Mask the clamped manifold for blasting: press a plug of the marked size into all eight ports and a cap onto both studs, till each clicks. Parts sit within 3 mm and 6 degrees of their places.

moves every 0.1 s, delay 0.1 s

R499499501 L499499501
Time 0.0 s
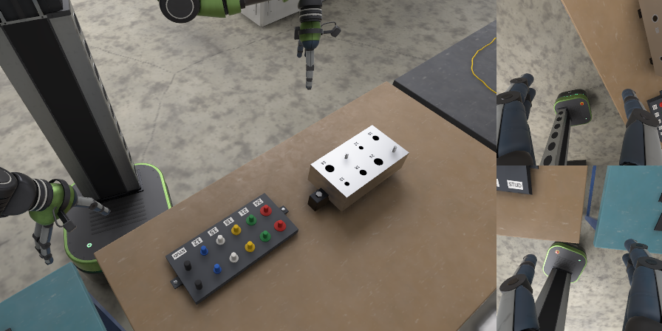C552 R402682349503600497433500426126t500425646i512574647m488574647e333619403 L541672478503600500501500400126t500575645i512426647m488426647e453620484

B501504500
B505514500
B509527500
L503502500 B512538500
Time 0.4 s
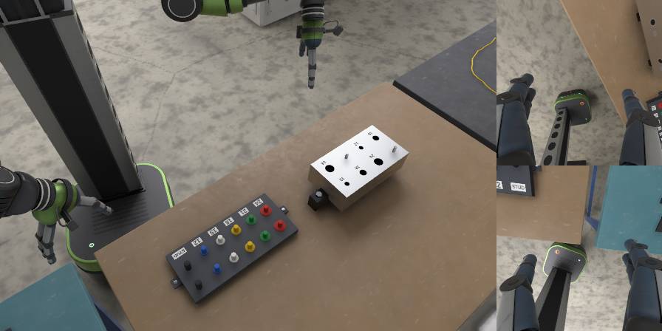C552 R407682349503600497433500426126t500425646i512574647m488574647e339619403 L545671479504600500501500400126t500575645i512426647m488426647e460619484

B514544500
B515545500
B514542500
R495499501 B511533500
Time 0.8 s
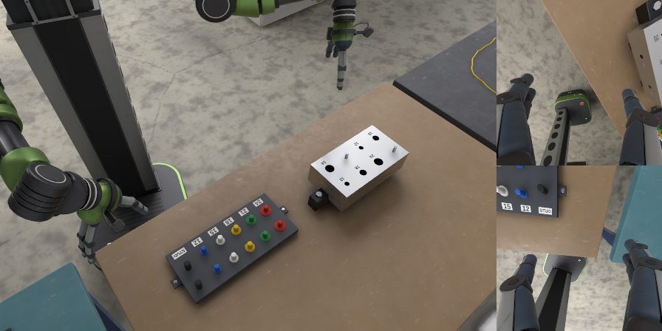C552 R430682350502600497433499426126t500425646i512574647m488574647e359619403 L569673479502600500501500400126t500575645i512426647m488426647e480619485

B507521500
hold
hold
hold
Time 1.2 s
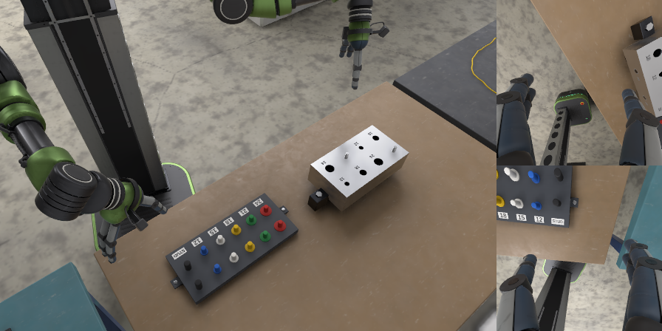C552 R434682350503600497433500426126t500425646i512574647m488574647e364619404 L573672479503600500501500400126t500575645i512426647m488426647e484620485

hold
hold
hold
hold
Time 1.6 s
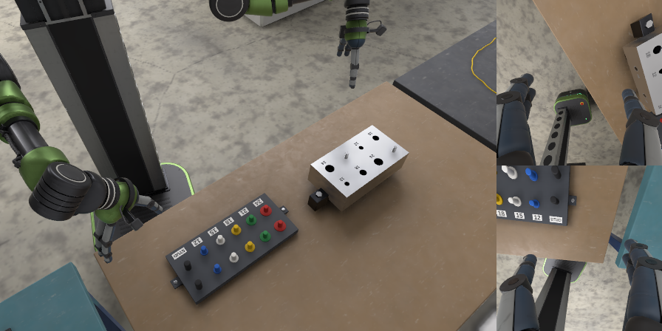C552 R434682350502600497433500426126t500425646i512574647m488574647e365619403 L573672479503600500501500400126t500575645i512426647m488426647e485619485

hold
hold
hold
hold
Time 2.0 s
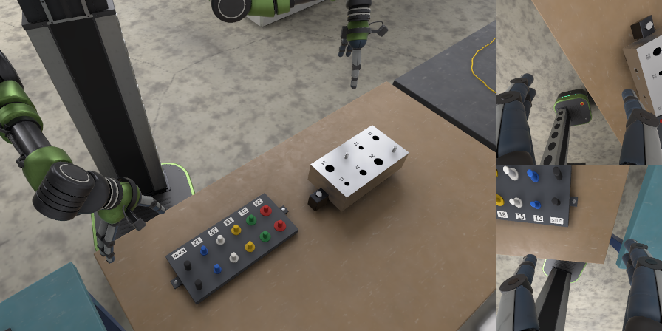C552 R434682350503600497433500426126t500425646i512574647m488574647e364619404 L573672479503600500501500400126t500575645i512426647m488426647e485620485

hold
hold
R499498499 L499499499t500499500i500501500m500501500
R494492491498502498500 L493493490500500498500t500491500i500509500m500509500
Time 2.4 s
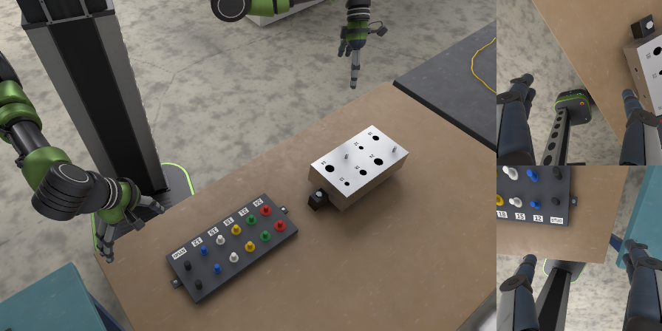C552 R434682349502600497433500426126t500425646i512574647m488574647e365619404 L573672479503600500501500400126t500575645i512426647m488426647e485619485

R488483480495504496500 L486487478500501496500t500488500i500512500m500512500
R480473469492507493500 L477484462499502492500t500489500i500511500m500511500
R475466461489509492500 L471484451498503487500t500489500i500511500m500511500
R470461459488510491500 L467487444497503482500t500489500i500511500m500511500
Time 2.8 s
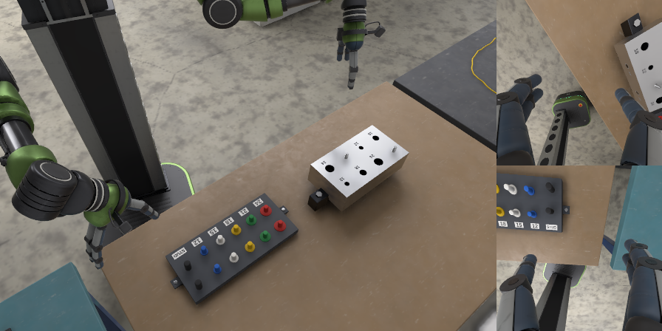C552 R430675341508599490428499430126t500425646i512574647m488574647e360620404 L568668468511599499499499400105t500562646i512440647m488440647e476625481

R467458460487510491500 L466489442495503479500t500489500i500511500m500511500
R465456463487510492500 L466491442493504479500t500489500i500511500m500511500
R463456466487510492500 L466492442492504481500t500489500i500511500m500511500
R461455469487510493500 L467493441492504486500t500489500i500511500m500511500
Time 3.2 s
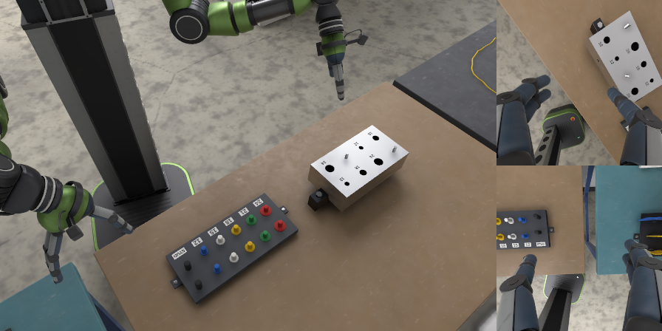C552 R419661327516595474421497439126t500425646i512574647m488574647e353623405 L557665449533594493495494400078t500548646i512453647m488453647e455631477

R459455472487510493500 L467493440493505491500t500489500i500512500m500512500
R458454475487510494500 L467493440493505496500t500489500i500512500m500512500
R458456479487510494500 L468494440494506499500t500488500i500512500m500512500
R463461484489508496500 L468495440494506502500t500488500i500512500m500512500
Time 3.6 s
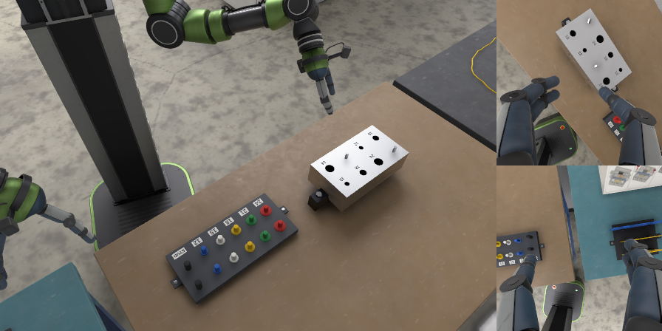C552 R406646318519589459414495449126t500425646i512574647m488574647e347625407 L547663429539591484489488401052t500535646i512466647m488466647e445633476

R470469489491506497500 L468496439495506503500t500487500i500513500m500513500
R481481494494504498500 L468497439497505505500t500487500i500513500m500513500
L469497439499505508500t500490497i500508498m500508498
L470498439503505512500t500497500i500503500m500503500
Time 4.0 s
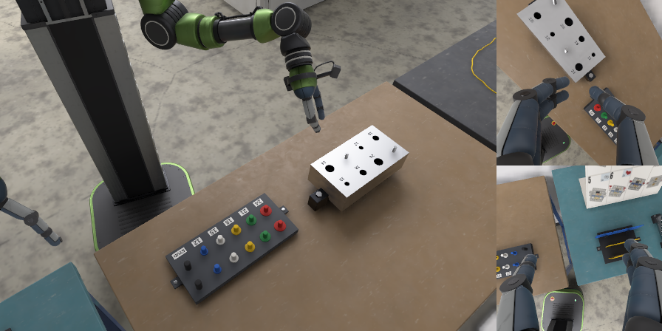C552 R398638315519585451411494455126t500425646i512574647m488574647e344626408 L536662409533592479484484403023t500520646i512480647m488480647e445633474

L470499439506505516500t500491497i500507498m500507498
R499499501 L471500439510504518500t500481492i500515495m500515495
L471501440512504519500t500497499i500503499m500503499
L471503441513504517500t500506503i500497502m500497502
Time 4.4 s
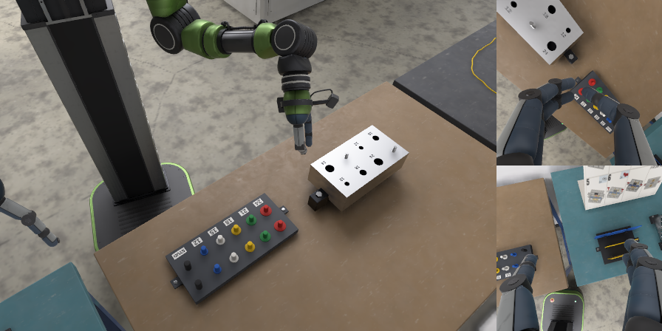C552 R398638315519585450411494455126t500425646i512574647m488574647e344626408 L527663388514598487481490402000t500507640i512490643m488490643e455630464

L471506443513503514500i500492503m500492503
L476511455509502510500
L483515469506502506500
L490512484t500501500
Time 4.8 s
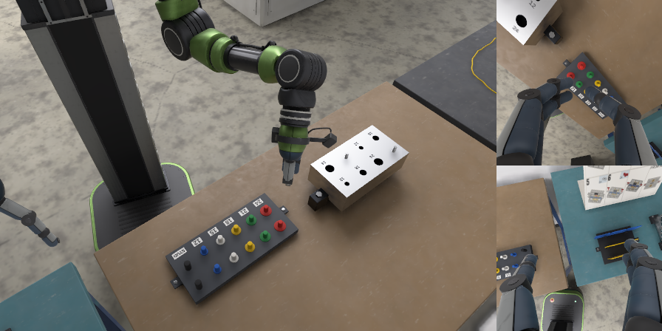C552 R398638315519585450411494455126t500425646i512574647m488574647e344626408 L519667373501600500479500402018t500518646i512483646m488483646e462626452

hold
hold
hold
hold
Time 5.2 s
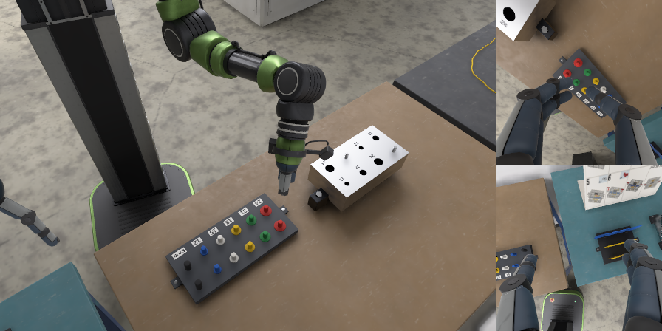C552 R398638315519585450411494455126t500425646i512574647m488574647e344626408 L518668371500600500478500402019t500519646i512482646m488482646e462625450

hold
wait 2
R498499501 L498499502
L498498502
hold
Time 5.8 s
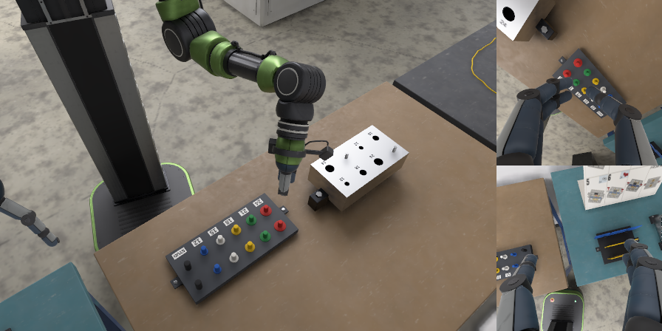C552 R398638315519585450411494455126t500425646i512574647m488574647e344626408 L517668371500600500478500402019t500519646i512482646m488482646e462625451

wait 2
L499500500
R499502501e501503498 L499503500e501503499
R499509501e501509498 L499509501e501509499
R499517501e501517498 L499517501e501518499
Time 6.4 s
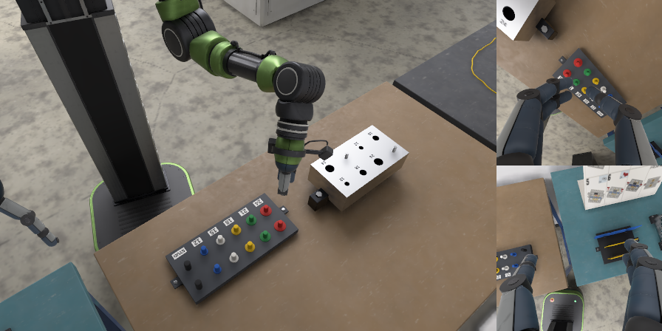C552 R398639315519585450411494455126t500425646i512574647m488574647e344627408 L517669371500600500478500402019t500519646i512482646m488482646e462626450

R499525501e500524499 L499524501e500524499
R499531501e500528500 L499531501e500527500
R499532501e500528501 L499532501e500528500
R499530501e500528500 L499530501e500527499
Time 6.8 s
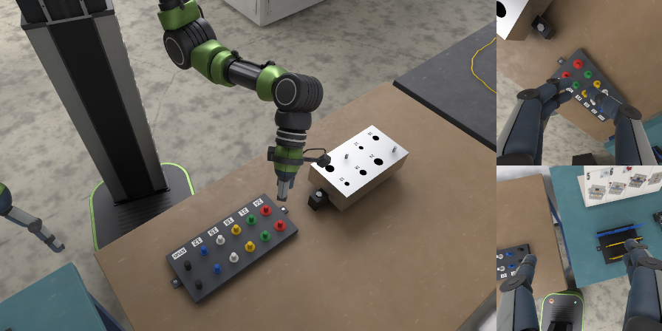C552 R398647315519585450411494455126t500425646i512574647m488574647e344636409 L517677371500600500478500402019t500519646i512482646m488482646e462635451

R499528501e500527499 L500527501e501527499
R499528501e500527499 L500527501e501527499
R499528501e500527499 L499527500e501527499
R499527501e501527499 L499526500e501527499
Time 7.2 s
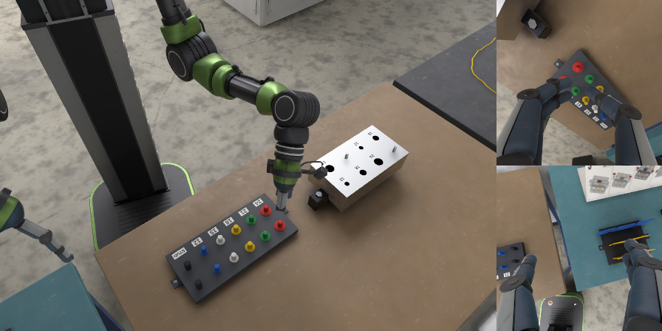C552 R398657315519585450411494455126t500425646i512574647m488574647e344645409 L517687371500600500478500402019t500519646i512482646m488482646e462644451

R499526501e501527498 L499526500e501527499
R499526501e501527498 L499527501e501527499
R499525501e501527498 L499526501e501527499
R499525501e501527498 L499525501e501527499
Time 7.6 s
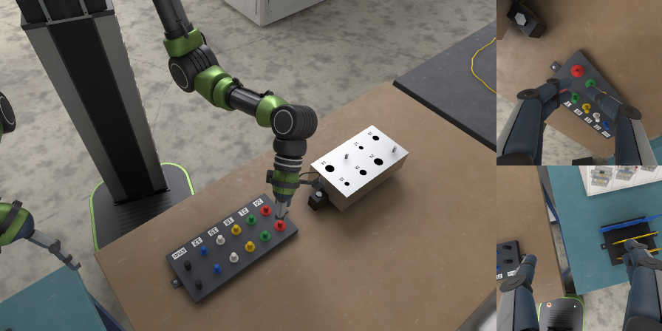C552 R398666315519585450411494455126t500425646i512574647m488574647e344654409 L517696371500600500478500402019t500519646i512482646m488482646e462653451

R499521501e501526496 L499520501e501527499
R499515501e501520496 L499514501e501521499
hold
R499502501
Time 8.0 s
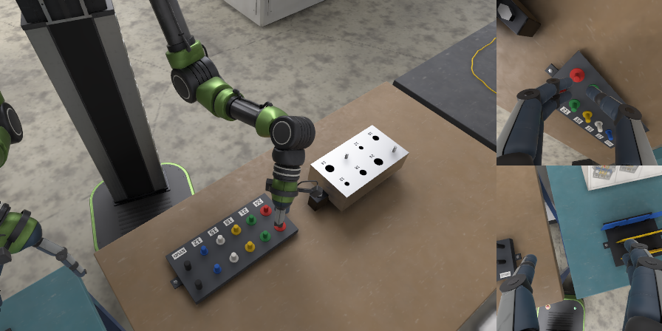C552 R398673315519585450411494455126t500425646i512574647m488574647e344661408 L517703371500600500478500402019t500519646i512482646m488482646e462660451

hold
hold
L500509501
L501518501
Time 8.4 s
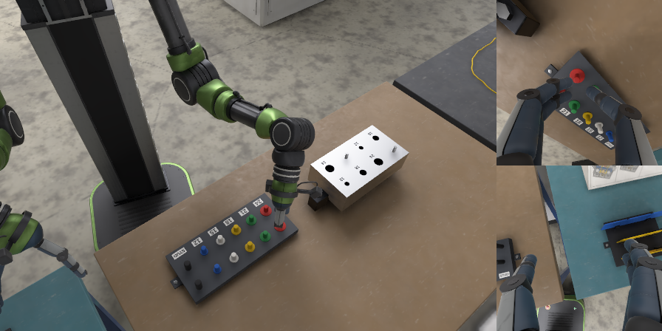C552 R398673315519585450411494455126t500425646i512574647m488574647e344661408 L517704371500600500478500402019t500519646i512482646m488482646e462661451

L501525501
L500526501t500498500i500503500m500503500
L500522501t500496499i500502500m500502500
L499517501t500498500i500502500m500502500
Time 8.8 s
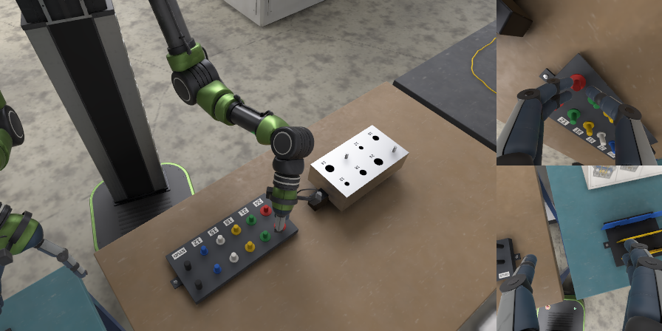C552 R398673315519585450411494455126t500425646i512574647m488574647e344661408 L518712371500600500478500402016t500517645i512484646m488484646e462661451

L499510501t500497499i500502499m500502499
Lt500501500i500499500m500499500
Lt500500501i500501500m500501500
Lt500497501i500503501m500503501
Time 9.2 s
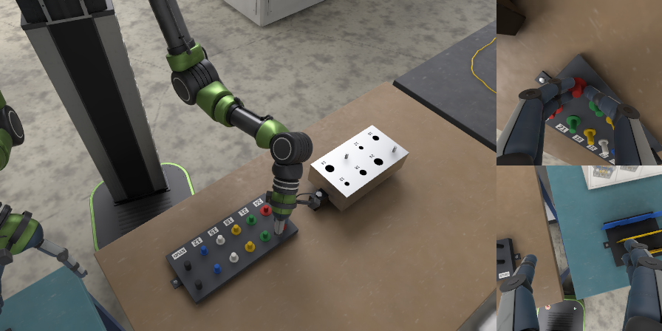C552 R398673315519585450411494455126t500425646i512574647m488574647e344661408 L518715371500600500478500402014t500516645i512485646m488485646e462661451

Lt500496500
Lt500494499i500504500m500504500
Lt500494500i500505500m500505500
Lt500499500i500506500m500506500
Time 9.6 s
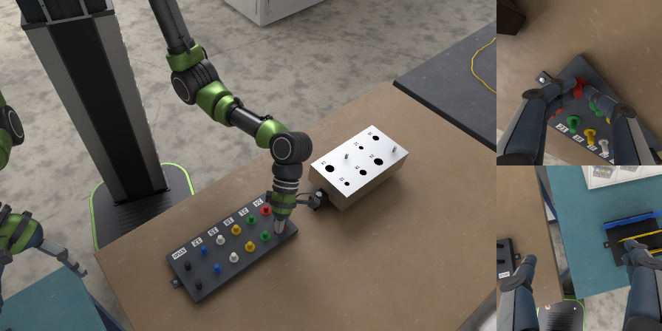C552 R398673315519585450411494455126t500425646i512574647m488574647e344661408 L518714371500600500478500402006t500512646i512488647m488488647e462661451

Lt500501500
Lt500497499i500502499m500502499
Lt500492497i500502498m500502498
Lt500491497
Lt500493497i500503498m500504498
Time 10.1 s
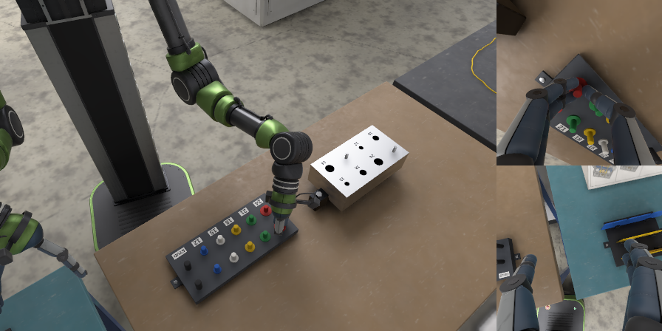C552 R398673315519585450411494455126t500425646i512574647m488574647e344661408 L518714371500600500478500402003t500511646i512491646m488490647e462661451

L500500501
hold
hold
hold
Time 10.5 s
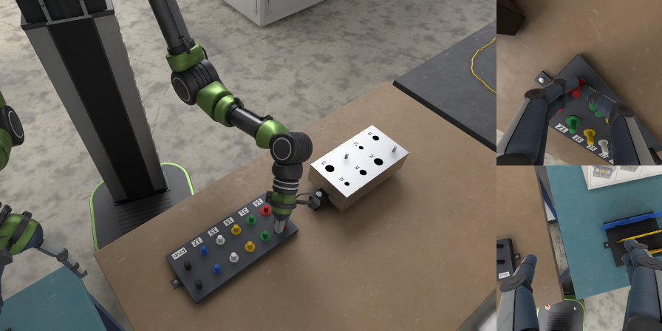C552 R398673315519585450411494455126t500425646i512574647m488574647e344661408 L518715371500600500478500402002t500509645i512491646m488490646e462661451

L500485501499499500500
L503470503498499499500
L511454508495499496500
L521447515491498492500
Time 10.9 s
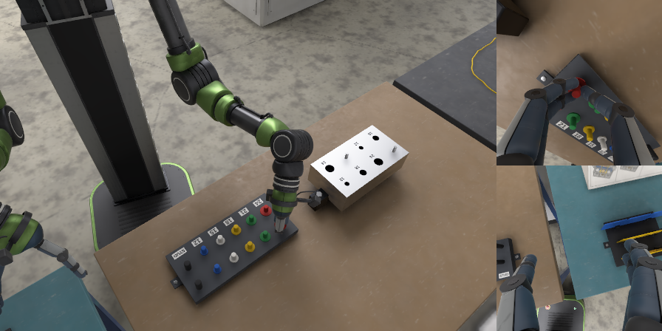C552 R398673315519585450411494455126t500425646i512574647m488574647e344661408 L518709371500600499479499402001t500509645i512491646m488490646e462661452

L530449521488498488500
L536455525485497485500
L541462528485497483500
L545467530485497482500
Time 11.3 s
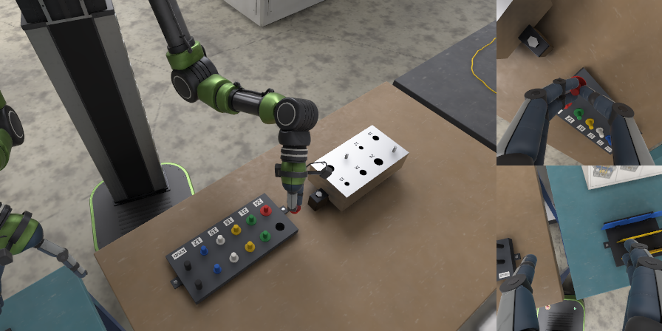C552 R398673315519585450411494455126t500425646i512574647m488574647e344661408 L529693377514598485481488403000t500508644i512491646m488491646e460663458

L549471532488497483500
L553474533492496485500
L556476534498495491500
L558478534503495498500
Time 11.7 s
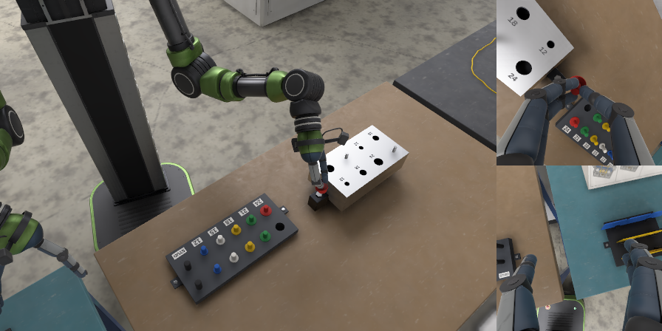C552 R398673315519585450411494455126t500425646i512574647m488574647e344661408 L546684387532591474481479404000t500508644i512491646m488491646e463663462

L559482533508496507500
L558485532512496513500
L557489531513496517500
L555492531514497519500
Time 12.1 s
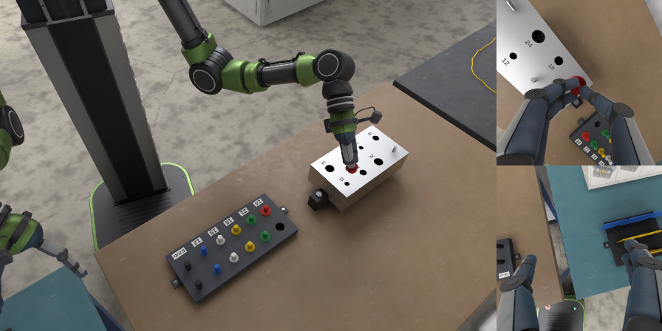C552 R398673315519585450411494455126t500425646i512574647m488574647e344661408 L565679398526595483487486402000t500508644i512491646m488491646e482654458

L555499531512497519500
L552506531511498518500
L538515524507498513500
L521520515504498508500
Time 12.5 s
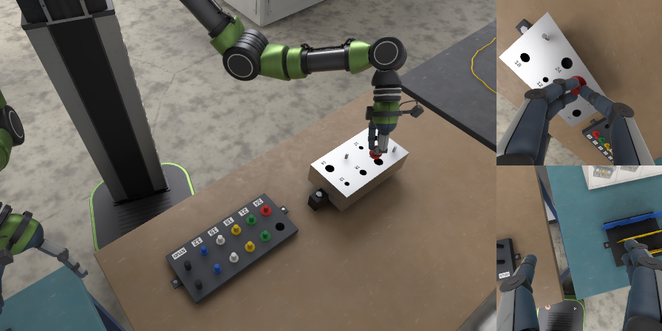C552 R398673315519585450411494455126t500425646i512574647m488574647e344661408 L583680408505600497492497400000t500508644i512491646m488491646e503637455

L508518507
hold
L499503501501500500500
hold
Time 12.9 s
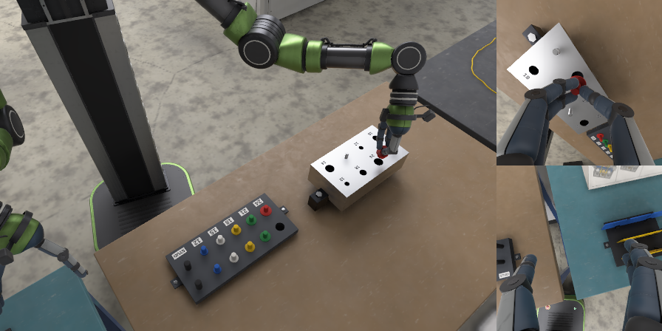C552 R398673315519585450411494455126t500425646i512574647m488574647e344661408 L587685410500600499494499400000t500508644i512491646m488491646e506634455

hold
hold
L498507500501500500500
L498514500502500500500
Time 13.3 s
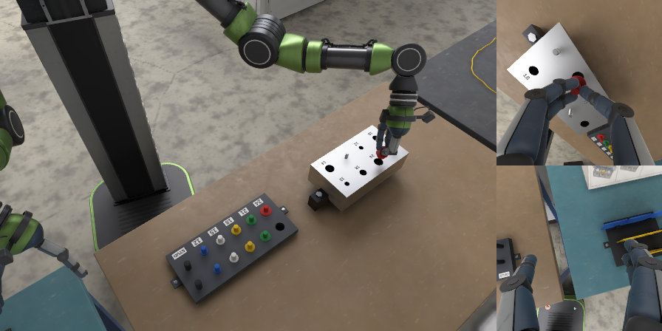C552 R398673315519585450411494455126t500425646i512574647m488574647e344661408 L587686410500600500493500400000t500508644i512491646m488491646e506633455

L498518500
L498516500
L498513501
L498511501
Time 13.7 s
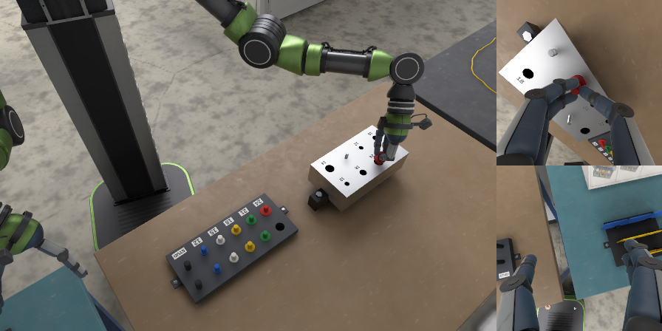C552 R398673315519585450411494455126t500425646i512574647m488574647e344661408 L587692410499600502493502400000t500508644i512491646m488491646e506633454

hold
hold
L498501501
hold
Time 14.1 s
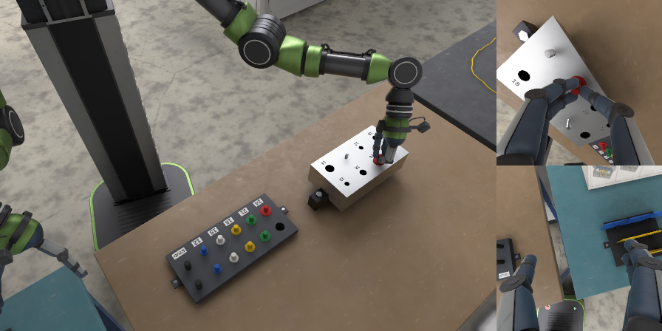C552 R398673315519585450411494455126t500425646i512574647m488574647e344661408 L587693410500600502493502400000t500508644i512491646m488491646e506633454

hold
L498506501t500495498i500504499
L498511501t500493497i500505498m500505498
L498515502
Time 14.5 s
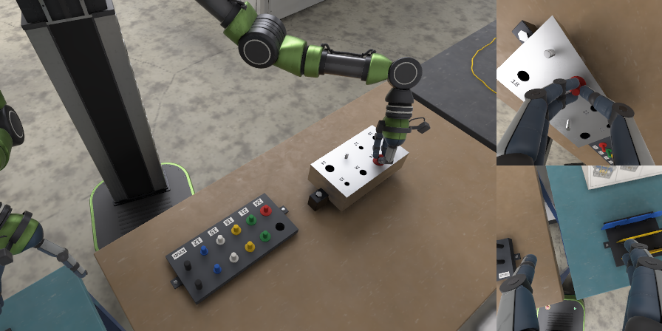C552 R398673315519585450411494455126t500425646i512574647m488574647e344661408 L587694410500600502493502400000t500508644i512492645m488492645e506633454

L498517502
L498515502i500504499
hold
L498508502
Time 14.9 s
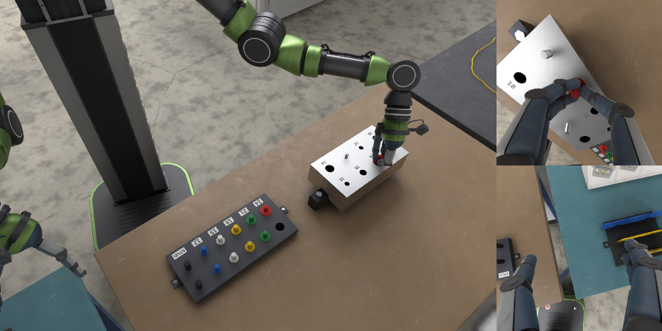C552 R397673315519585450411494455126t500425646i512574647m488574647e344661408 L587696410501600502493502400000t500508643i512493645m488493645e507632454

L498502503
L498497502
L498493502
L498493502
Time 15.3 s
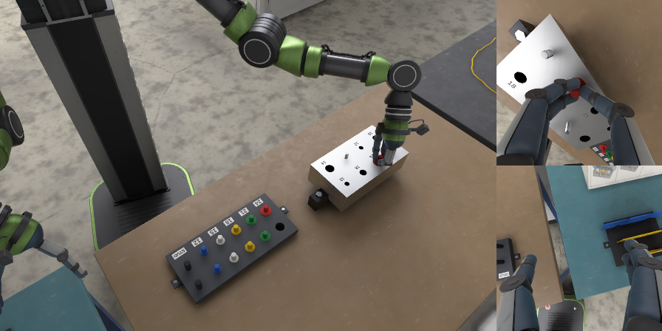C552 R398673315519585450411494455126t500425646i512574647m488574647e344661408 L587695410500600502493502400000t500508644i512493645m488493645e506633454

hold
hold
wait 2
L498494502
L498491502t500497498i500501499m500500499
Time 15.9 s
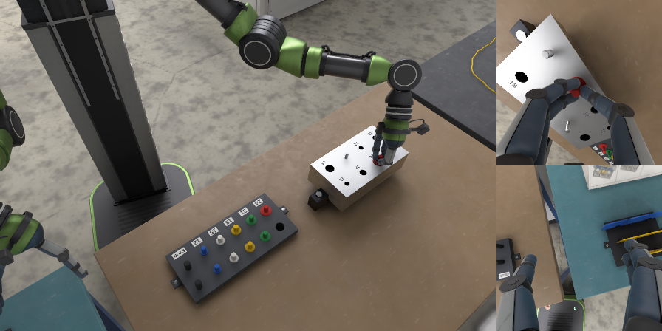C552 R398673315519585450411494455126t500425646i512574647m488574647e344661408 L587695410500600502493502400000t500509644i512493645m488493645e506633454

L498481502t500504500i500495500m500494500
L496470500t500509501i500491501m500490501
L484464492499501497500t500509501i500491501m500491501
L469469483497503493500t500507501
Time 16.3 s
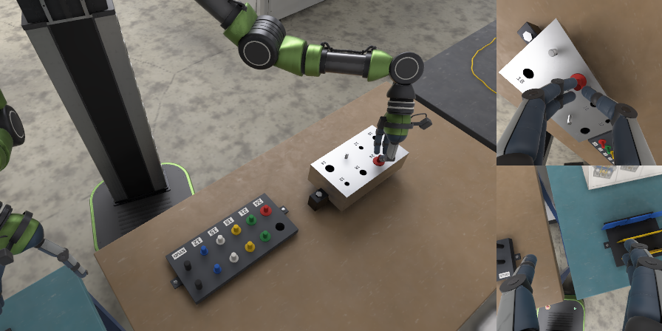C552 R398673315519585450411494455126t500425646i512574647m488574647e344661409 L586687410500600502493502400013t500516645i512485646m488485646e505635455

L456479475494504488500
L448487472491505485500t500501500i500499500
L444494471489505483500
L444498471487505482500
